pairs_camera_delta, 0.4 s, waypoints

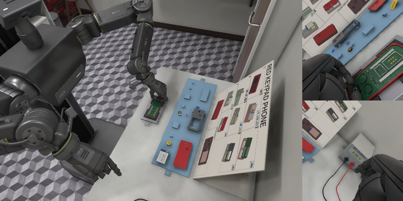R -130 180 535, 7 61 79, 93 25 -28, 61, tips 13 -11 103, 13 89 104, 5 37 63, -9 34 56, -18 33 50. L 38 -1 943, 8 62 78, -91 -27 30, 8, tips 15 -25 91, 15 -54 92, 5 -37 61, -8 -34 54, -18 -33 48. Camera 760, -7 -61 -78

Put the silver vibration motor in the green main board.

R: position x=+0 y=+0 z=+0 grip=+1 thumb thumb_x=+0 thumb_y=+0 thumb_z=+0 index index_x=+0 index_y=+0 index_z=+0 middle middle_x=+0 middle_y=+0 middle_z=+0 ring ring_x=+0 ring_y=+0 ring_z=+0 little little_x=+0 little_y=+0 little_z=+0 | L: position x=-1 y=-4 z=-5 thumb thumb_x=+0 thumb_y=+0 thumb_z=+0 index index_x=+0 index_y=+0 index_z=+0 middle middle_x=+0 middle_y=+0 middle_z=+0 ring ring_x=+0 ring_y=-1 ring_z=+1 little little_x=+1 little_y=+0 little_z=+2
